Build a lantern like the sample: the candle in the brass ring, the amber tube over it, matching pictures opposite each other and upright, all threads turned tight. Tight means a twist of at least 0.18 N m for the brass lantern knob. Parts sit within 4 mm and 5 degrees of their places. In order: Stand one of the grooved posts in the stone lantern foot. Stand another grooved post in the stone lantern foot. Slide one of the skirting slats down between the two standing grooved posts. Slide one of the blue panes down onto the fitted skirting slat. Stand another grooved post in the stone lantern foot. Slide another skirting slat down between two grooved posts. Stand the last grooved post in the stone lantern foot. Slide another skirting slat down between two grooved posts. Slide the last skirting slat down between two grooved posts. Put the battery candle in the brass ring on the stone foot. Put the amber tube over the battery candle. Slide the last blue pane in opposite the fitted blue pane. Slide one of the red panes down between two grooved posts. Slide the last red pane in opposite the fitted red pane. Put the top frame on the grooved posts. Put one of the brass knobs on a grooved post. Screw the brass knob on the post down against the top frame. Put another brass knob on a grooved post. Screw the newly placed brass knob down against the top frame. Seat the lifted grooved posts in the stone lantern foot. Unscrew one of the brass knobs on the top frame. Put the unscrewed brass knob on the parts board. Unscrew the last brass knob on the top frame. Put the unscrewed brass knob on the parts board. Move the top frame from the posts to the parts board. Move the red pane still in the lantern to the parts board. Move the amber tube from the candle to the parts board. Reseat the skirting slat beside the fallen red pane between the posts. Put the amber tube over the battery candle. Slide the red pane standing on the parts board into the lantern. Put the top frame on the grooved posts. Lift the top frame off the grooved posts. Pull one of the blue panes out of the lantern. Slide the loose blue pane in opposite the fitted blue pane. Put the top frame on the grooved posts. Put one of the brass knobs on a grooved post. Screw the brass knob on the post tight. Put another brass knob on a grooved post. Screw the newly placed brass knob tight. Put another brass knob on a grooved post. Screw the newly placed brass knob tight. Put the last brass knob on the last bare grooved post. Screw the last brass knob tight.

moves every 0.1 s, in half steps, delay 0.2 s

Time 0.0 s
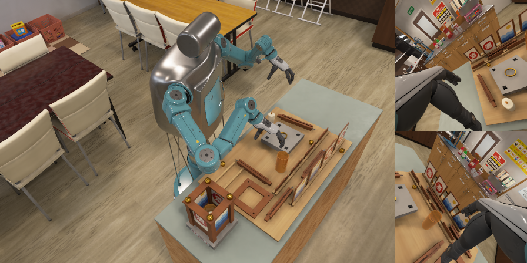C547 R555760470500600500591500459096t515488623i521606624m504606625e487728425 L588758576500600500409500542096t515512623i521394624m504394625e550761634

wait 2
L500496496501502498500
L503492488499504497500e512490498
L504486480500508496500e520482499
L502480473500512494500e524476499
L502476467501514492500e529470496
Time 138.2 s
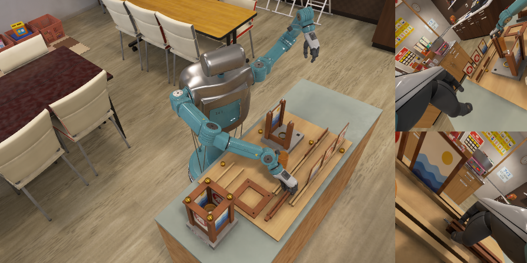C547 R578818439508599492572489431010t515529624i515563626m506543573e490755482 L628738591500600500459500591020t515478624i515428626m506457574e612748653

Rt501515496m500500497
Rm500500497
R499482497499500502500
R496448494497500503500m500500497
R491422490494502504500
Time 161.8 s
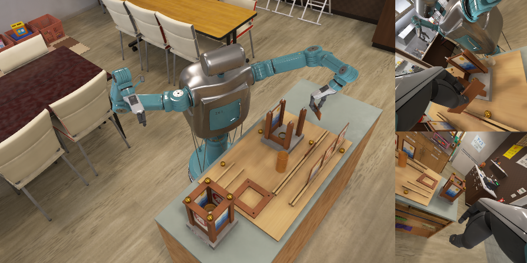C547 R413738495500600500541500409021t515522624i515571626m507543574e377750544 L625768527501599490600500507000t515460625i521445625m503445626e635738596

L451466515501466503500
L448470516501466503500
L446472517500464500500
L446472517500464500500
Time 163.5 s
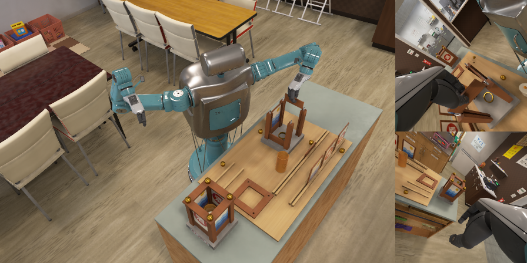C547 R413738495500600500541500409021t515522624i515571626m507543574e377750544 L599759535506599492574501567000t515460625i521445625m504445626e635744613

L500504500
L502506501498498499500
hold
L500502500
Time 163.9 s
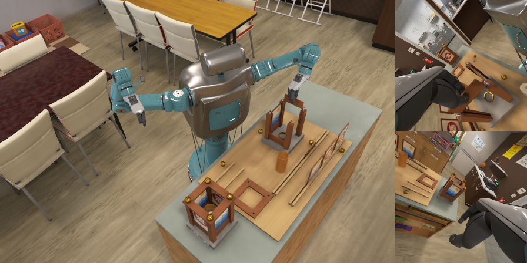C547 R413738495500600500541500409021t515522624i515571626m507543574e377750544 L598759535508599491573500569000t515460625i521445625m504445626e635744613

Li499508497m501507496
hold
hold
L499496502
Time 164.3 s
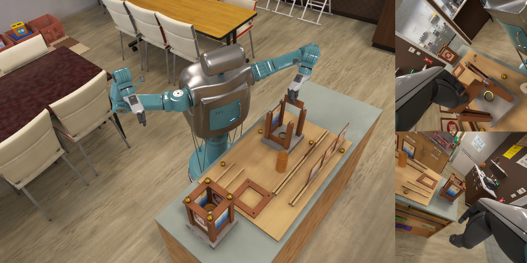C547 R413738495500600500541500409021t515522624i515571626m507543574e377750544 L599760535508599491572501569000t515460625i521445625m504445626e635744614

hold
hold
L500504500
hold
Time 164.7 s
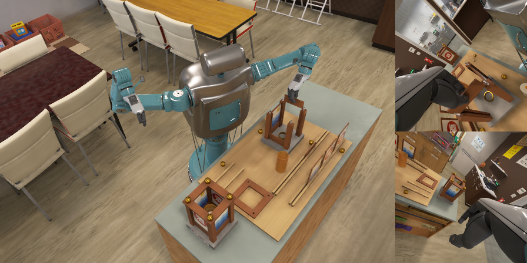C547 R413738495500600500541500409021t515522624i515571626m507543574e377750544 L599759536508599491572501569000t515460625i521445625m504446625e635744614

hold
hold
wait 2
L501496498502502501500
L501494498504504501500
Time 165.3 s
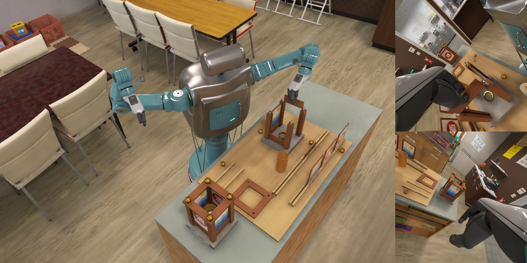C547 R413738495500600500541500409021t515522624i515571626m507543574e377750544 L599760536508599491572501569000t515460625i521445625m504446625e635745614

L501498498
L500504500
hold
hold
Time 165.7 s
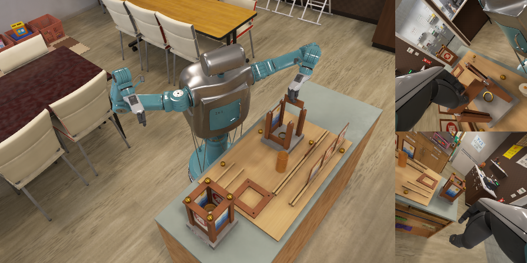C547 R413738495500600500541500409021t515522624i515571626m507543574e377750544 L599759535507599493573500568000t515460625i521445625m504446625e635744613

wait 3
L500504500
L500506500
L500508500
L500510500
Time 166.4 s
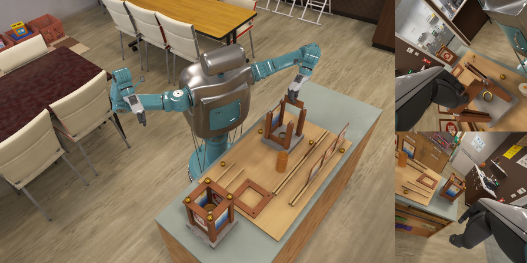C547 R413738495500600500541500409021t515522624i515571626m507543574e377750544 L599760536507599493573500568000t515460625i521445625m504446625e635744613

hold
hold
hold
hold
